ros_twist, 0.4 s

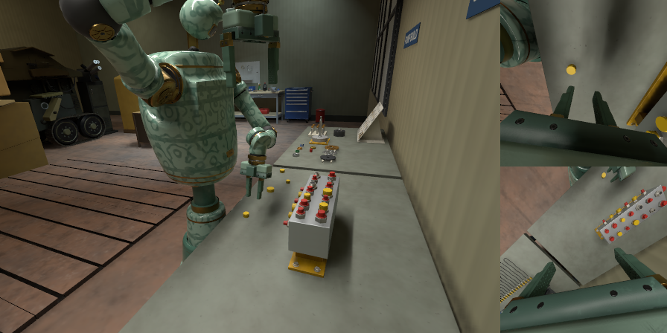R 383 -333 1383, 0 0 -100, 42 91 0, 110. L 260 -55 964, -4 -21 -98, 99 -15 -1, 35. Base. Camera 588 -859 1395, -36 87 -34, 93 37 -4

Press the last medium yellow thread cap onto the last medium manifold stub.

right_twist: {linear: {x: 0.000, y: 0.000, z: 0.000}, angular: {x: 0.00, y: 0.00, z: 0.00}}
right_gripper: {position: 0.110}
left_twist: {linear: {x: -0.082, y: 0.010, z: -0.106}, angular: {x: 0.01, y: -0.01, z: -0.23}}
left_gripper: {position: 0.035}
cmd_vel: {linear: {x: 0.000, y: 0.000}, angular: {z: 0.000}}
